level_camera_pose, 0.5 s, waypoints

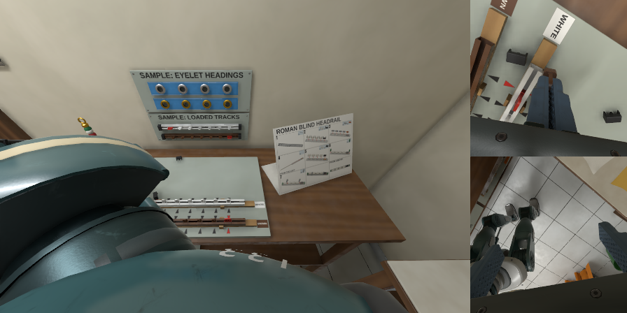R 405 124 -112, 0 100 -1, 77 -1 -64, 110. L -418 505 350, 5 100 1, -30 1 96, 3. Base. Head 40 43. Camera 615, 0 68 73, 100 0 0
R601531222500600499577499436110 L396626338505600501470501596003 B500500500 E500500

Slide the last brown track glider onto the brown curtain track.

L396633315507600500498500600000
